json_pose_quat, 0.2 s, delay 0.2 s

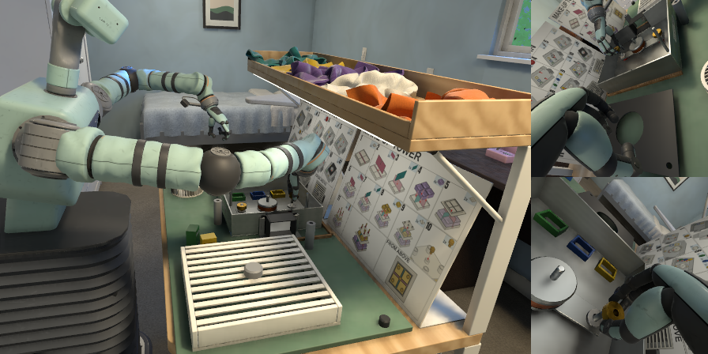R 662 -43 71, 2 8 -100, 17 98 8, 20, tips 12 22 104, 19 55 106, 3 56 105. L 499 285 145, 1 0 -100, -64 77 0, 19, tips 14 -17 90, 14 -61 92, 5 -36 62. Base. Camera 296 -978 521, 27 89 -37, 96 -27 4
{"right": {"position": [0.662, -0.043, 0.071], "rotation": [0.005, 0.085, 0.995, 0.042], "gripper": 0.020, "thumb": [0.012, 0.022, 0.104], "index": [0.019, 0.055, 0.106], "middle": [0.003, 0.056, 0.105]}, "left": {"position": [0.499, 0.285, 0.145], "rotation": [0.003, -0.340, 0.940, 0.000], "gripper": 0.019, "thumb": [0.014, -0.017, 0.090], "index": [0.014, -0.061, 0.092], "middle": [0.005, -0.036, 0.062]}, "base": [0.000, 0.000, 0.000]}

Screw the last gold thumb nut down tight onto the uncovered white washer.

{"right": {"position": [0.660, -0.041, 0.065], "gripper": 0.005, "thumb": [0.013, 0.029, 0.103], "index": [0.018, 0.051, 0.105], "middle": [0.004, 0.052, 0.104]}, "left": {"index": [0.013, -0.061, 0.092], "middle": [0.005, -0.037, 0.062]}}
